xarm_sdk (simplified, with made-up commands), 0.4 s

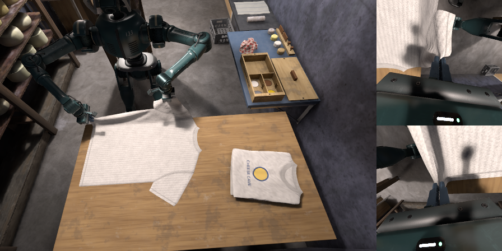R 437 -248 77, -26 0 -97, 97 -1 -26, 4. L 403 246 178, -26 0 -97, -97 2 26, 4. Base. Camera 1139 335 1060, -52 1 -85, 7 100 -3
right.set_servo_cartesian([437.4, -247.6, 77.2, -165.1, 0.0, 89.5])
right.set_gripper_position(34)
left.set_servo_cartesian([402.6, 246.3, 178.0, 165.2, -0.1, -91.0])
left.set_gripper_position(27)
base.move(0.0, 0.0, 0.0)

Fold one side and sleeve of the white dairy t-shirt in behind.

right.set_servo_cartesian([456.0, -247.3, 78.3, -160.5, 0.1, 89.5])
right.set_gripper_position(46)
left.set_servo_cartesian([456.4, 245.9, 184.1, 160.8, 0.1, -91.0])
left.set_gripper_position(46)
